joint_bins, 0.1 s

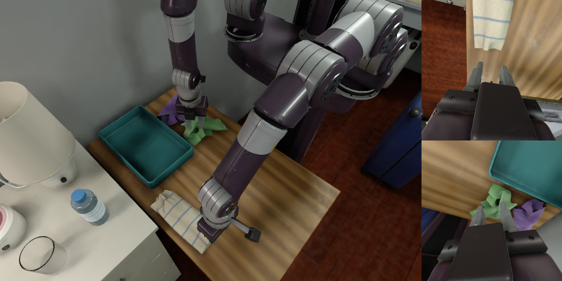R joints -5 35 29 116 -10 6 -18, 324 -169 116, -10 -3 -99, 55 -84 -3, 37. L joints -6 53 32 55 1 40 -85, 549 138 108, 0 -1 -100, -100 0 0, 40. Torso joints 819. Base. Camera 706 275 790, -43 -42 -80, -68 73 -2

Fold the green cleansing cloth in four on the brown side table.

128 127 130 128 120 126 122 99 128 128 128 128 128 128 128 109 128 128 128 128
